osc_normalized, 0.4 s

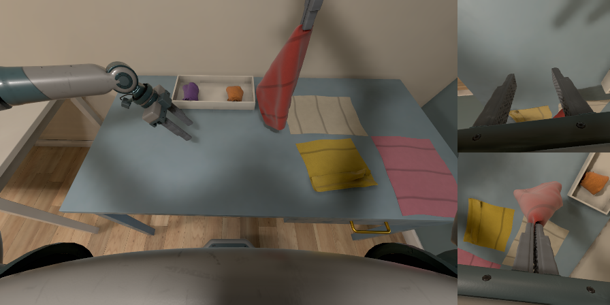R 667 -203 1283, 0 0 -100, 97 26 0, 3. L 556 151 980, 0 -52 -85, 100 4 -2, 60. Base. Head 0 58. Camera 126 1 1514, 53 0 -85, 0 -100 0

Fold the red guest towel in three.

[-0.096, 0.100, 0.004, 0.002, -0.001, 0.188, 0.97, 0.092, -0.056, 0.090, -0.387, -0.025, -0.024, 0.04, 0.000, 0.000, 0.000, 0.000, 0.000]
